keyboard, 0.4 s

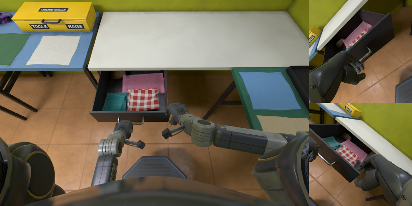R 69 611 247, -17 98 10, -26 -14 96, 26, tips 15 26 124, 21 67 125, 4 67 125, -12 68 121, -27 70 109. L -129 715 202, 0 100 0, -9 0 -100, 7, tips 15 -36 124, 21 -58 125, 4 -58 125, -13 -59 121, -28 -61 110. Base. Head 0 62. Camera 1444, 0 88 47, 100 0 0

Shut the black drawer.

L> d11 f57 w4 q2
